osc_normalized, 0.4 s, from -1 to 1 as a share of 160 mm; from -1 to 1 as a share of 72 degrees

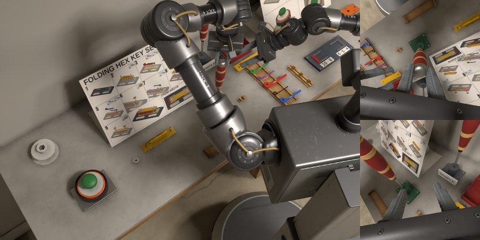R 526 102 218, 14 74 -66, 98 -18 0, 55. L 458 207 305, 0 0 -100, 29 96 0, 26. Camera -362 518 1359, 50 -10 -86, -19 -98 0

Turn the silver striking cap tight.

[0.000, 0.000, 0.000, 0.000, 0.000, 0.000, 0.00, 0.004, -0.002, -0.013, -0.001, -0.001, -0.652, 1.00]
